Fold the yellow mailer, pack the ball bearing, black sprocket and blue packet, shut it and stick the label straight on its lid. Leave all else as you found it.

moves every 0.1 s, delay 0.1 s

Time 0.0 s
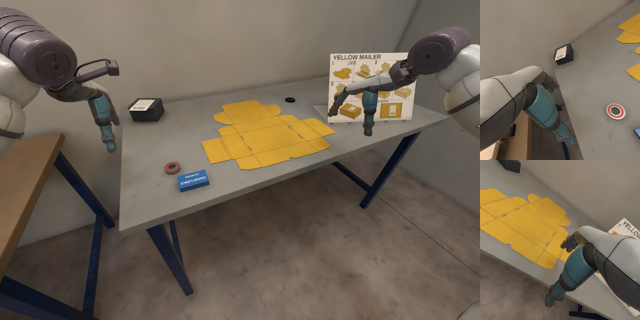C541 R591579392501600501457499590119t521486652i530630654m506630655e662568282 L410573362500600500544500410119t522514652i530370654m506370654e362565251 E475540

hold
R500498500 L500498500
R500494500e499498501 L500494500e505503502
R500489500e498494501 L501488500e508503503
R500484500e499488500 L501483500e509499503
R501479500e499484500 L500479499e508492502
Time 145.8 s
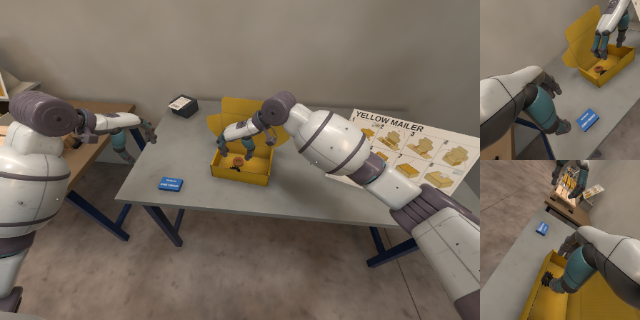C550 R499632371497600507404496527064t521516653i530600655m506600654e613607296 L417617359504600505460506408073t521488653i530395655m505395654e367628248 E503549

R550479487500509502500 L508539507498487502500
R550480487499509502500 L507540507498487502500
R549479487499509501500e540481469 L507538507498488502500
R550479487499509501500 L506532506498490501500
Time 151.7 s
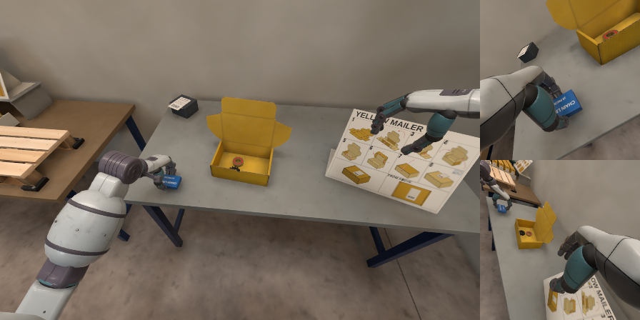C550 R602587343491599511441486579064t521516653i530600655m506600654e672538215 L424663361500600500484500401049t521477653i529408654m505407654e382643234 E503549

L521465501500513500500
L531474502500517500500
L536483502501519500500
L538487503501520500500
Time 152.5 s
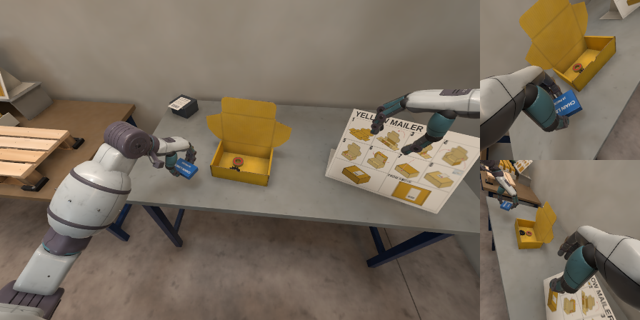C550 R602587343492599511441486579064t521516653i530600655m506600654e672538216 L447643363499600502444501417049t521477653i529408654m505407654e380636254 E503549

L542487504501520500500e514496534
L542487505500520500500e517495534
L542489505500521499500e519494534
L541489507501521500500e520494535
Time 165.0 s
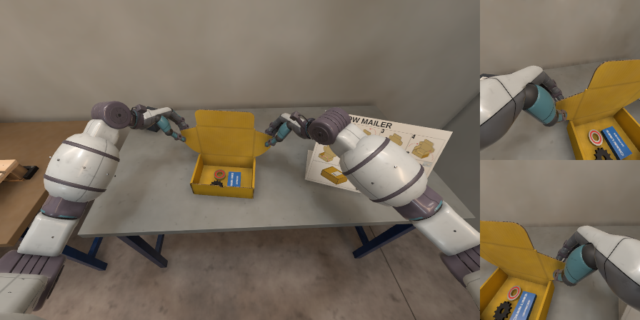C550 R528629386442581505509500600018t521539653i530577655m506577655e630614271 L442630392558581495492500400020t522462653i530421654m506421654e377629267 E503549

Rt500505500i500494500m500495500 Lt500496500i500505500m500504500
Rt500505500i500494500m500495500 Lt500496500i500505500m500504500
Rt500505500i500494500m500495500 Lt499496500i500505500m500504500
Rt500505500i500494500m500495500 Lt499496500i500505500m500504500
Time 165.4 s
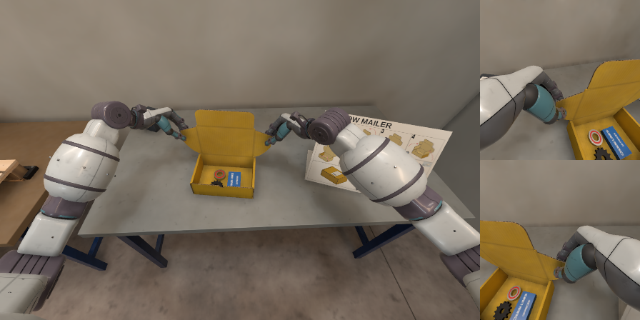C550 R528629386442581505509500600005t522545653i530569655m506571655e630614271 L442630392558581495492500400009t522457653i530427655m506427654e377629267 E503549

Rt500505500m500495500 Lt500496500i500505500m500504500
Rt500505498i500495498m500499499 Lt500496500i500505500m500504500
Rt501516494i499488495m500496497 Lt500498500i500505500m500504500
Rt503526489i499482492m500493496 Lt500501500i500501500m500505500
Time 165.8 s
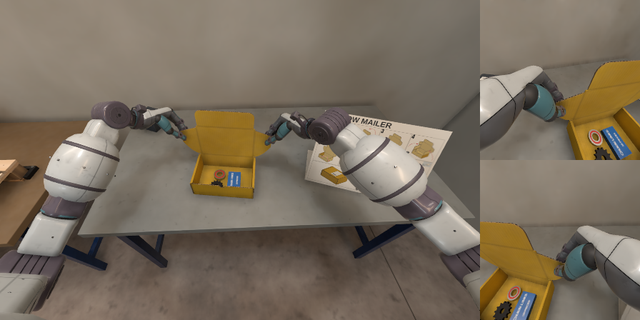C550 R528629386442581505509500600000t522547654i530566655m506567654e630614271 L442630392558581495492500400001t521453654i530433655m506431654e377629267 E503549

Rt503528488i499480491m501492496 Lt501489497i500507497m500502499
Rt503528488i499479491m501491496 Lt502477492i500513494m500504497
Ri496480491 Lt504469487i499518492m500506496
Lm501508496
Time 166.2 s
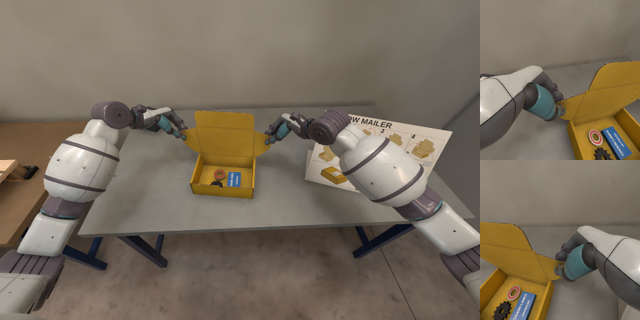C550 R528629386442581505509500600000t521548653i530565655m506567654e630614271 L442630392558581495492500400000t521452653i530434654m506433654e377629267 E503549

Rt505528488 Li499519492m501509496
hold
Li500520491
R501500499500501500500 L499500499500499500500
R500501496500507500500 L499500496500493500500
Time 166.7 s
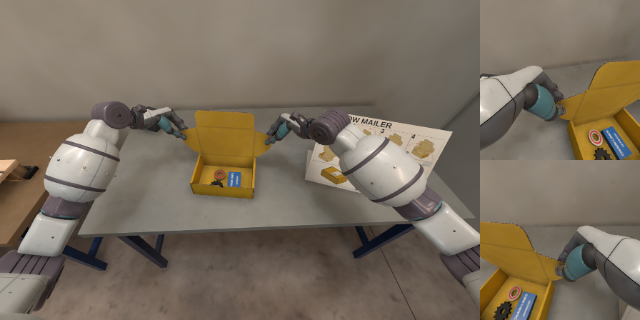C550 R528629386441581505509500600000t520548653i525565655m506566654e630615271 L442630392559581496493500400000t522451653i531434655m506433654e377629267 E503549

R500501492500515500500 L500500491500485500500
R499501488500520500500 L501499488500481500500
R497501488500521499500e486519493 L501499487500480500500e511518478
R496501489499521499500 L503500488500480500500
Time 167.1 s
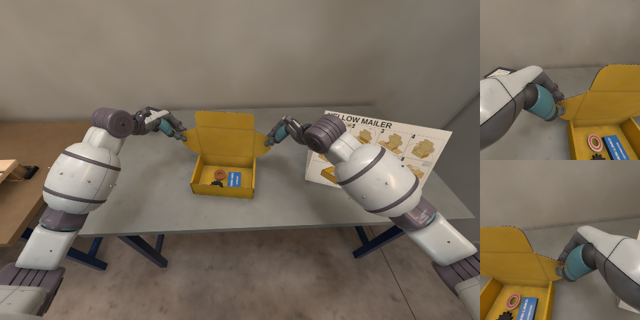C550 R528629383444581519532500595000t520548653i525565654m506567654e626621267 L442630389558581509516500401000t522451653i532435654m506432654e379634260 E503549

R495501490499521499500 L504500489500479500500
R493501489500521500500 L506500488500479500500
R491501488500521500500 L508500487500479500500i497518492m500511494
R487501487499521499500 L511500486500480500500
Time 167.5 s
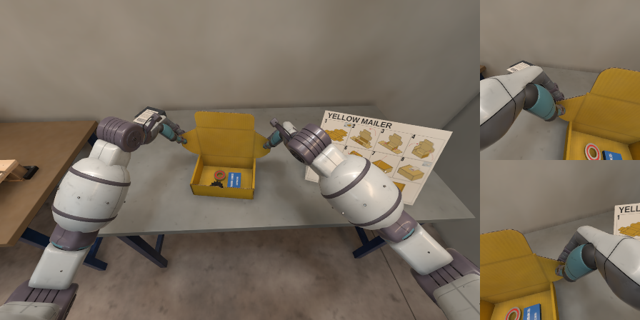C550 R526629380450580533555500584000t519549653i525565654m506568654e620627266 L442630385554581524541500409000t521451653i531435654m506431655e385640254 E503549

R484501488499521499500e461520510 L514500486499480500500
R481501489499521500500i503479491e458518512 L517501487499480500500
R479502491499520500500e455517514 L520502488499480500500
R477502493499520499500e451516516 L522502490499480501500
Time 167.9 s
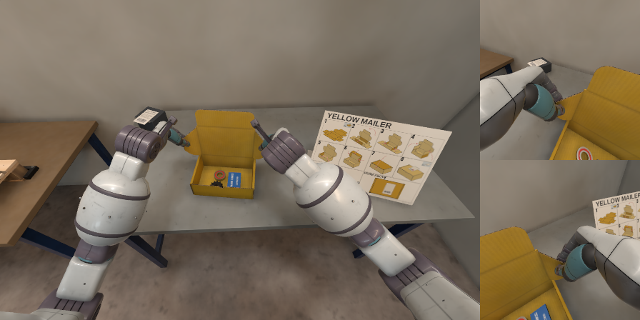C550 R522629376462580545577500564000t523549653i532567656m506565653e605636269 L446630381545581539565500424000t520450653i527433655m505434653e398648251 E503549

R476502496499518499500t499521492i495483493m500496498e452512517 L523502493499482501500t503479492i502517493m501505498
R482500499500511499500t497508498i495495498m500499500 L517502497499489500500t500492498i501507498m501500500
R490500500500504499500t497500500i498500500m500501501 L510502499499496500500t498499499i500502499m499496501
Ri499500500m500503501 Lt497499499i499502499
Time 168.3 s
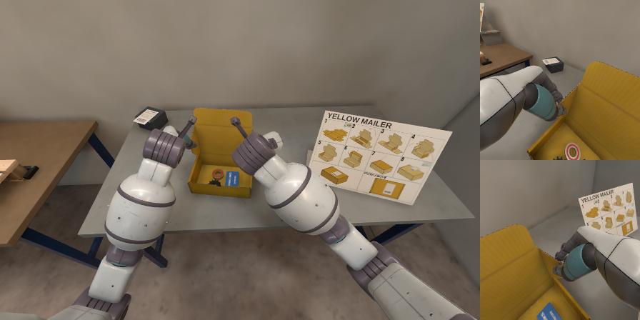C550 R516629374473581552589500546000t525547654i533568656m506564653e589641274 L452629378535580548580500440000t523453654i527430656m506437652e413653252 E503549

Rt498500499m500503500 Lt497499499i500502499m499496501
Rt499500499i499499499 Lt498499499i500502499
Rt499498499i500502499m500503500 Lt498501499i500500499m500496500
Rt499493499i500507498m500507500 Lt498506500i501495499m500493501
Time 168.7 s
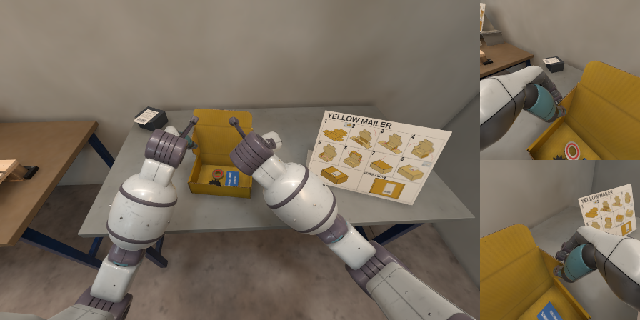C550 R515629374473581552589500546002t524546653i533570656m506567653e588641274 L452630378535581547580500440003t522454653i526428655m505432653e413653252 E503549

Rt498490500i499513499m500511501 Lt498511500i501490499m501490501
Rt498489501i498514498m500512501 Lt500513500i502487498m501488501
Rt499489501i496513498m500513501 Lt501511500i503486498m501488501
Rt499489501i498508500m500515500 Lt501510500i503486498m500488500
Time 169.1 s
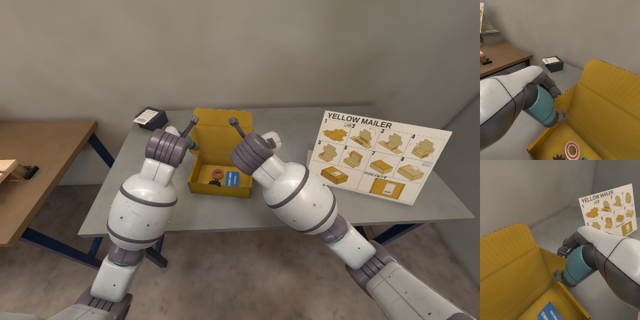C550 R515629374473581552589500546027t522535653i532585654m506580654e588641274 L453630378535581547580500440028t520466653i528415654m506420654e413653252 E503549

Rt500489500i499506501m499516499 Lt501510500i503486499m500488500
Ri500504501m499514499 Li501494501m500490500
Lt500504500i499502502m500493500
Rt500499500m500498500 Li499505502
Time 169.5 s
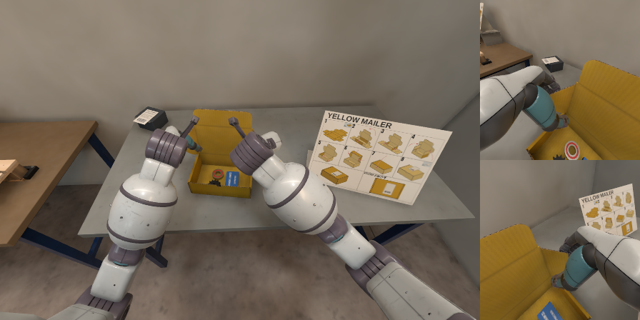C550 R515629374473581552589500546053t522523653i530593655m505600654e588640274 L453630378535581547580500440053t521476653i531402653m506404654e413653252 E503549

R501500500500499500500m501494501 L499500501500501500500i499504501
R506500501500492500500m501493501 L494501502500508500500i500503500m500503500
R511500502500485500500m500495500 L489501504500515500500i500503500m500504500
R515500503500481501500e542489487 L486500505500519500500
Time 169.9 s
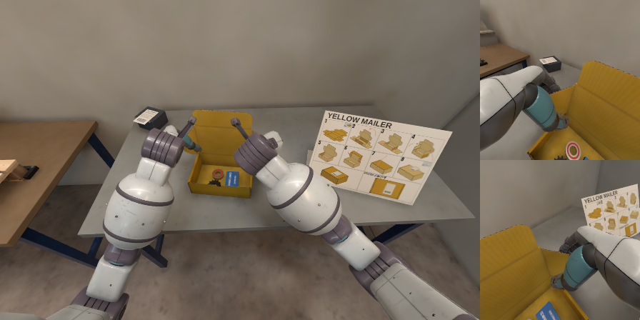C550 R516629375470581550585500552051t522523653i530594655m506594655e590640273 L451630379538581544575500434051t521477653i530406655m505404654e411653252 E503549

R514500504500480501500m500499500e544486487 L486500506500520500500i500501500
R513500505500480501500e543484488 L488500507500520500500
R512500504501480501500 L488500507501520499500i500499500
R514500499502480503500 L485501501501520497500
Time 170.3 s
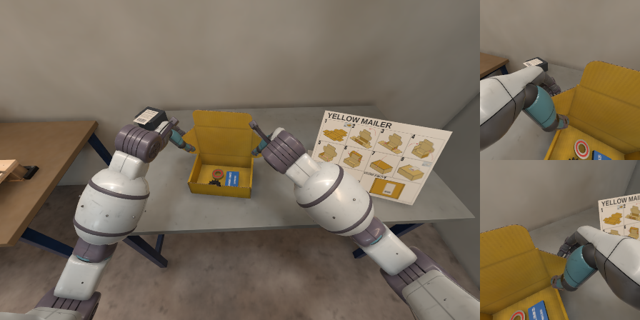C550 R522630376456581538565500576050t522523653i530594655m506593655e610633268 L447630381549581530552500414050t521477653i530408655m505406654e393645251 E503549

R518501493503480505500 L481502496502520495500
R524501493503480506500 L475502498502520493500
R529502499503479506500e552468473 L472502504502520493500
R530502511503479506500e548463483 L471503516502520493500
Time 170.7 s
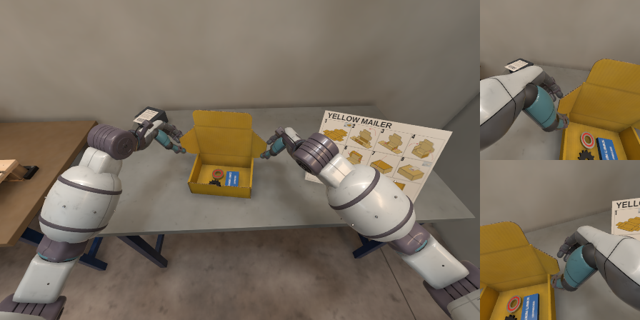C550 R528630374444578528545500589050t522523653i530594655m506593655e624628260 L440630380560578518529500404050t521477653i530407655m505406654e382640248 E503549

R528503522502480507500e538463494 L475503527501520494500
R521503531501480507500 L484504534500520494500
R513502535501480507500 L494502537500520493500
R500503534501481507500 L507503532500519493500
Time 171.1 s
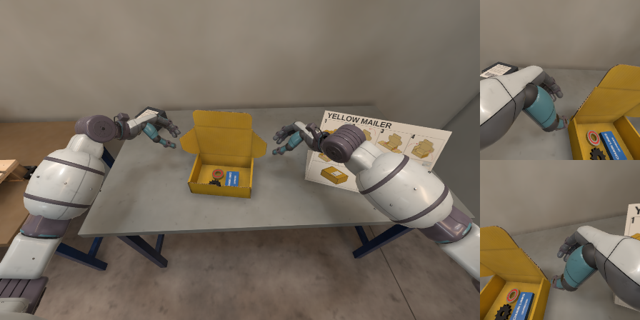C550 R537631382432573512518500598050t522523653i530594655m506593655e639614258 L432631390569572500501499400050t521477653i530407655m505406654e373631255 E503549

R488502528501481508500 L518502524500519494500
R478501514501481507500 L525502509500519495500
R474501500500481506500 L526502495499519495500
R474501490500481504500 L524501485499519496500
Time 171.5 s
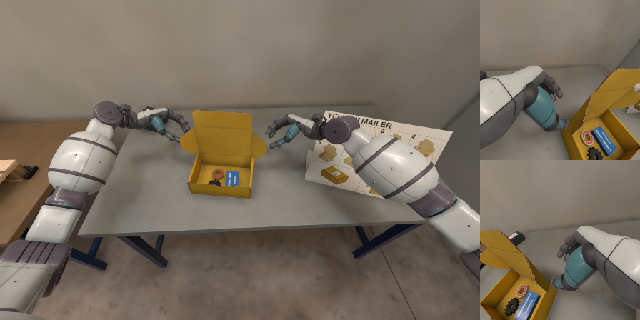C550 R531632390426566493490500600050t522523653i530594655m506593655e636609269 L439632396572566480474500404050t521477653i530407655m505406654e379627272 E503549

R475500487500481502500 L522499482500518498500
R477499489500485501500 L520499485500515500500
R477499491500489501500 L520500488500512500500
R479500494500493500500 L520500491500507500500
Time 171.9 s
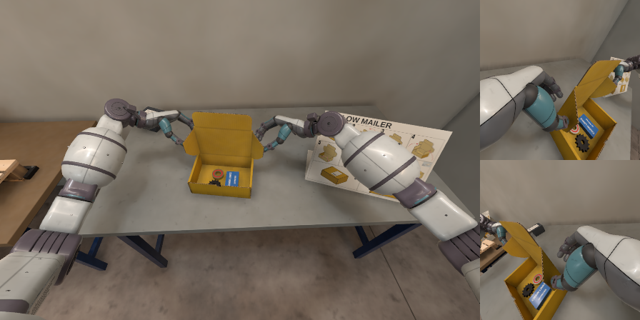C550 R520632384428564474466500594050t521523653i530594655m506593655e629611277 L449632389566564462450500413050t520477653i530407655m505406654e384626280 E503549

R480500496500496500500 L519500493500504500500
R482500500500498500500 L518500496t502500500
R483500502500500500500t501502500i500498500m500498500 L516500499t502499500i500502500m500501500
R487500503500504500500t501506500i500495500m500495500e498499504 L513500500500496500500t501495500i500505500m500505500
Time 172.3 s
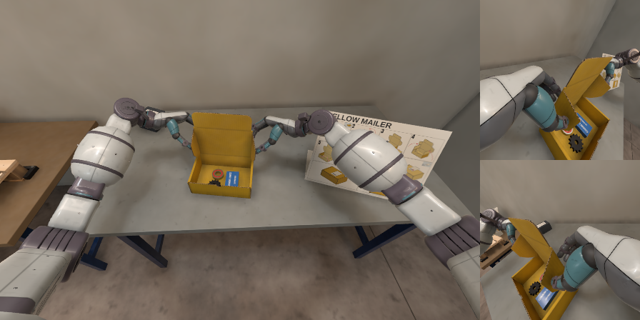C550 R513632384429564471462500593051t520521653i530593655m506592655e624613281 L456633387565564460447500415050t520477653i530407655m505406654e387627281 E503549

R490500502500508500500i500495500m500495500 L510500500500492500500t501500500
R494500500500511500500t501506500i500495500m500495500 L507500499500489500500i500505500m500505500
R496500499500512500500t501501500i500495500m500495500 L505500499500488500500i500505500m500505500
R497501500500512500500i500495500m500495500 L504500499500488500500i500501500m500505500
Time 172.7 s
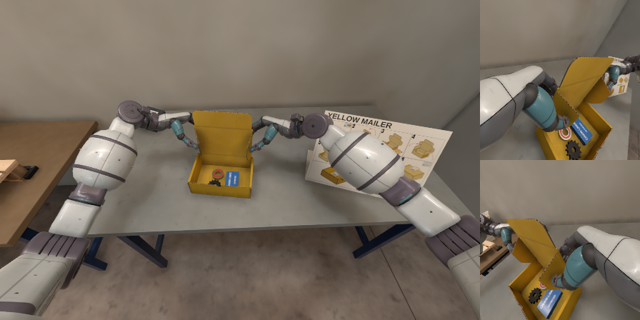C550 R510632385426564480474500597041t520525654i530586655m506586655e626612279 L459632388569565468458500409044t520478653i530414655m506413654e386630276 E503549

R496501501500511500500i500495500m500495500 L504501500500488499500i500499500m500505500
R495501501500510500500i500495500m500495500 L504501500500489499500m500505500
R495501500500510500500i500495500m500495500 L504501500500490500500m500505500
R495501501500510500500i500495500m500495500 L504500501500491500500m500505500
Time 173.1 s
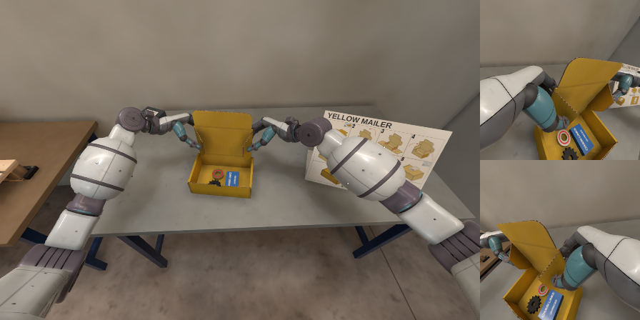C550 R509632385424564490487500599036t520525654i530581655m506580655e627613277 L461632388573564477470500404042t520478653i530413655m506419654e386633272 E503549

R495500502500509500500i500495500m500495500 L504500502500491500500m500505500
R496500503500507500500i500495500m500495500 L504500502500493500500m500505500
R496500503501506500500i500499500m500495500e496505498 L504500502500494500500m500505500
R497500502500505500500i500501500m500494500e496505498 L503501502500494500500t501497500i500501500m501500500
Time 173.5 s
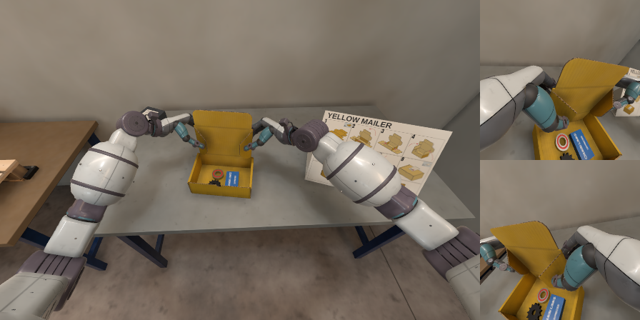C550 R507632387423564498498500600030t520524654i530575655m506574655e625617275 L462632389575565485481499402039t520478653i530413655m506425655e386635268 E503549

R498501502500505500500m500494500e495507498 L502501501500494500500t502486499i500508499m500502499
R498501502500505500500t502510499i500495499m500499499 L502500501500495500500t503476496i500514497m500505497
R497501501500505500500t503522496i500488496m500496497 L502500502501495500500t503471493i500517495m500508496
R497500501500504500500t503531492i499482493m500493495 L502500502501496500500t502480494m501508496
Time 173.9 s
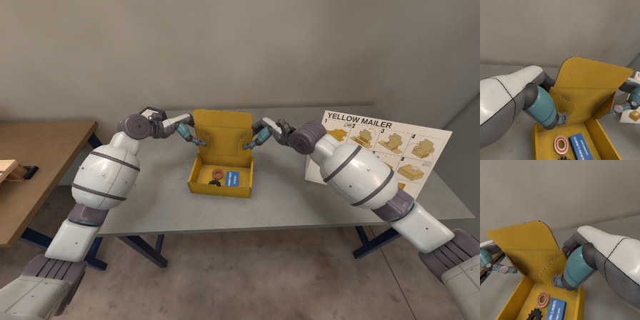C550 R506631388423564504505500600020t521531653i530572654m506571654e622620274 L464632390576565491489500401011t522459650i530426652m506428653e387636266 E503549

R498500501500503500500t502527492i499484494m500490495 L501500500500497500500t500492498i500507498m501512496
R500500500500502500500t501515495i500487495m501490496 Lt499498500i500503500m500510498
Rt500506499i500492498m501494499 Lt499495499i499504499m500510497
Rt500507499i500492498m500494499 Lt500490497i499505499m501510496
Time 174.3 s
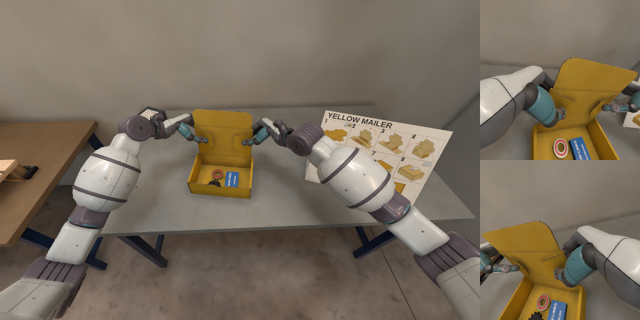C550 R506632388423564506508500600002t522543650i530565652m506565652e621621273 L464632390576565493491500400005t522457650i530431651m506432653e387637265 E503549

Rt500510498i499490498m500493498 Lt501487496i500506498
Rt500512497i500490497m500492497 Lm501510495
Rt500515496i500489496m501491497 Lt501483495i500509498m500514495
Rt500513496i500491496m500493497 Lt500487496i500507498m500511496
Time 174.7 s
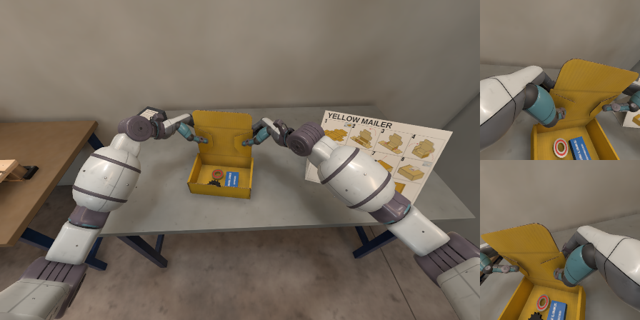C550 R506631388423564506508500600002t522541652i530563653m506563653e622621273 L464632390576565493491500400004t522457650i530433651m507433653e387637265 E503549

Rt500504499i499497499m500498499 Lt500496499i500502500m500503499
Rt500500499i499501500m500501500 L501501500t500500499i500499499m501499499
Ri500502500m500502500 Li500498499m501498499
Rt500499500 Lt500500499i500498499
Ri500501500m500502499 Li500498500m500499500
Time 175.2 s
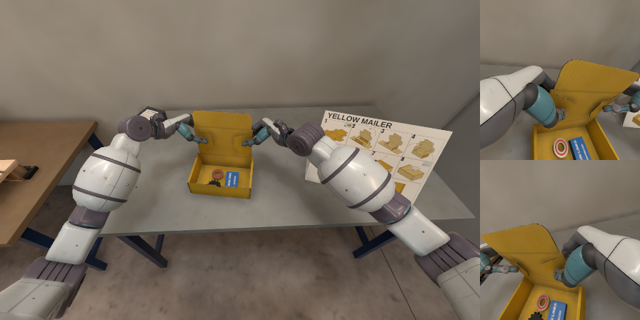C550 R506631388423564506508500600005t521539652i529565653m506565654e622621273 L464632390576565493491500400006t522459650i530432651m506432653e387637265 E503549

Rt500498500i500503500m500503499 Lt500503501i500496501m500497500
Rt500494500i500511500m500510499 Li500497501m500497500
Rt501491501i500516501m500515501 Lm500497499
Rt501492501i500514501m500512501 Lt501501500m500499500
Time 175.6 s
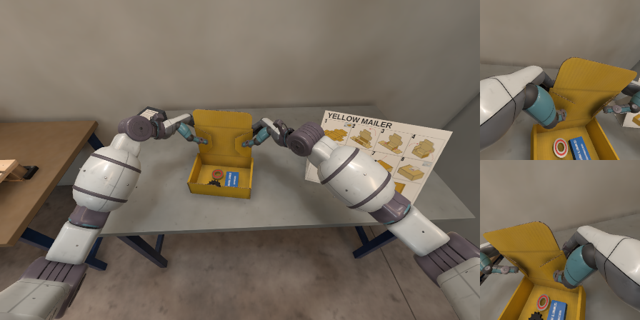C550 R506632388423564506508500600015t521535652i529570653m506570653e621621273 L464632390576565493491500400013t522462651i530428651m507428654e387637265 E503549

R501500500t501494501i500506501m500506501 L499500500t501500499m500499499
R505500498500498500500t501493501i500504501m500505501 L495500499500502500500t501506500i500492501m500493500
R510500495500497500500t501491500i500505500m500507500 L489500499500503500500t500512501i500484502m500486501
R518500495t501492500m500506500 L480500500t500513502i500482502
